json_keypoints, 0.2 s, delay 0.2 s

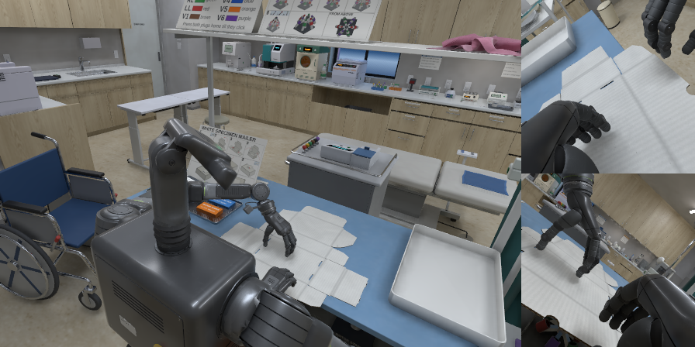R 340 -57 40, 55 0 -83, 83 0 55, 27, tips 15 26 124, 21 68 125, 4 67 125, -12 68 121, -28 70 109. L 496 45 34, -11 -2 -99, -4 100 -2, 79, tips 15 0 125, 21 -94 125, 4 -94 126, -13 -95 121, -28 -96 107. Base. Camera -287 -373 788, 75 48 -45, 56 -83 4
{"right": {"points": [274.0, -57.3, 139.8, 320.6, -57.5, 26.8, 359.6, -57.4, 52.5], "thumb": [14.9, 25.8, 123.9], "index": [21.2, 67.7, 125.5], "middle": [3.9, 67.3, 125.1], "ring": [-12.1, 68.0, 121.2], "little": [-27.6, 69.7, 109.3]}, "left": {"points": [508.5, 47.6, 153.4, 493.7, 94.9, 33.3, 497.8, -4.5, 34.9], "thumb": [14.5, 0.4, 124.7], "index": [20.8, -94.1, 125.2], "middle": [3.6, -94.1, 125.8], "ring": [-12.6, -94.7, 121.5], "little": [-28.0, -96.0, 106.6]}, "base": [0.0, 0.0, 0.000]}

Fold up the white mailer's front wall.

{"right": {"points": [278.8, -60.0, 105.5, 329.9, -59.5, -5.6, 367.9, -58.9, 21.8], "thumb": [14.7, 25.6, 123.8], "index": [21.5, 68.0, 126.2], "middle": [4.0, 67.1, 125.0], "ring": [-12.1, 68.1, 121.2], "little": [-27.6, 69.7, 109.2]}, "left": {"points": [509.8, 48.0, 138.6, 494.5, 95.4, 18.6, 499.5, -4.5, 20.1], "thumb": [14.6, 0.4, 124.7], "middle": [3.6, -94.3, 125.8], "ring": [-12.6, -94.9, 121.4], "little": [-27.9, -96.1, 106.6]}, "base": [0.1, -0.1, 0.000]}
